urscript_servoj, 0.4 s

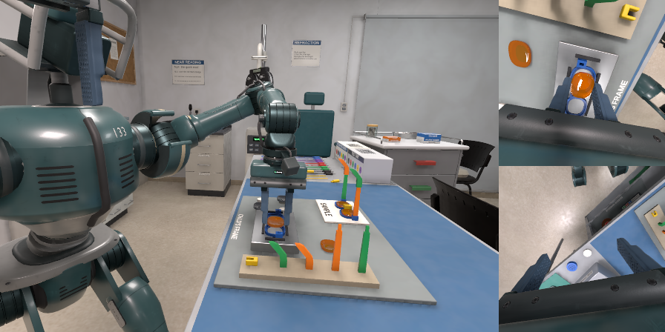R joints 156 32 -121 88 -38 103 -133, 378 -176 304, 0 0 -100, 0 100 0, 110. L joints 131 51 -124 115 -68 80 -7, 403 230 60, 0 -1 -100, -88 -48 0, 35. Torso joints 259. Base. Camera 662 -257 300, -55 81 -23, 82 57 3
servoj([2.7221, 0.5518, -2.1162, 1.5339, -0.6596, 1.7992, -2.3280]) # right
rq_move(0) # right
servoj([2.2817, 0.8982, -2.1560, 2.0033, -1.1820, 1.4008, -0.1223]) # left
rq_move(174) # left
set_torso([0.259])
set_base([0.000, 0.000, 0.0000])

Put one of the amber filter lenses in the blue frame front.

servoj([2.2711, 0.8946, -2.1603, 2.0064, -1.1916, 1.3913, -0.1098]) # left
rq_move(182) # left
